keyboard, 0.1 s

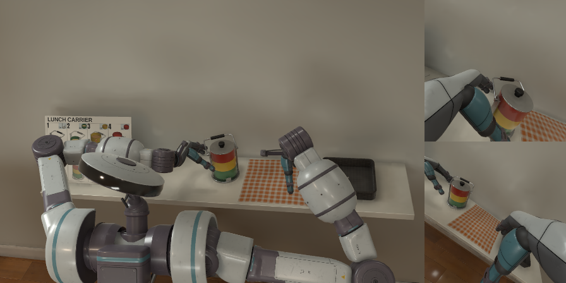R 153 1052 1271, 0 100 0, 15 0 99, 119, tips 21 -14 152, 30 130 154, 6 130 155. L -157 1149 1550, 75 64 19, 25 0 -97, 119, tips 21 13 152, 29 -130 153, 6 -130 154. Base. Camera 1270, -7 57 82, 99 12 0

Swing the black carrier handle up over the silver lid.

L> d1 r8 s3
